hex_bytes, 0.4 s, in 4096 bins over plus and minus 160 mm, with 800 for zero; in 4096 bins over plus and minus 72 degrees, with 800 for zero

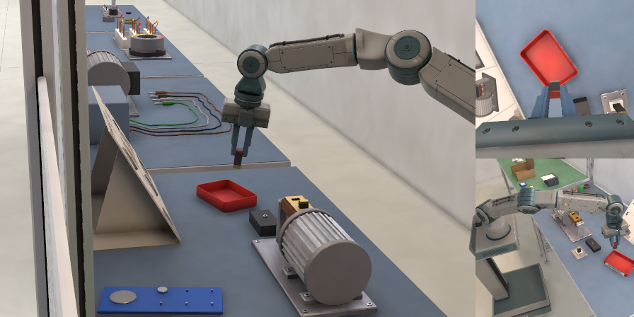R 20 574 1828, -13 99 6, 99 13 1, 17. Base. Camera 1570, 1 31 95, 100 -3 0

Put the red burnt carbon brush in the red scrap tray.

8E57D79FD80680A818FFF800800800
